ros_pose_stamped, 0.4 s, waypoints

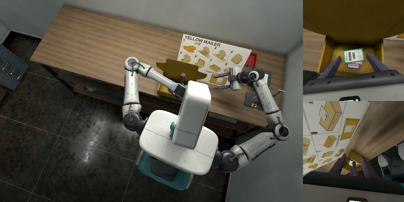R 515 -93 939, -3 61 -79, -88 -39 -27, 60. L 428 121 863, 45 15 -88, 33 -94 1, 100. Base. Camera -98 35 2035, 29 17 -94, 40 -91 -4
right_pose: {position: {x: 0.5151, y: -0.0934, z: 0.9391}, orientation: {x: -0.813, y: 0.485, z: 0.176, w: 0.268}}
right_gripper: {position: 0.0596}
left_pose: {position: {x: 0.4279, y: 0.1210, z: 0.8633}, orientation: {x: -0.955, y: -0.163, z: -0.245, w: 0.039}}
left_gripper: {position: 0.1004}
base: {forward: 0.0000, left: 0.0000, turn_left: 0.000}

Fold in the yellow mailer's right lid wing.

right_pose: {position: {x: 0.5605, y: -0.0783, z: 0.9495}, orientation: {x: -0.721, y: 0.578, z: 0.222, w: 0.312}}
left_pose: {position: {x: 0.4214, y: 0.1285, z: 0.9055}, orientation: {x: -0.970, y: -0.062, z: -0.234, w: -0.010}}
left_gripper: {position: 0.1010}
base: {forward: 0.0001, left: -0.0001, turn_left: 0.000}
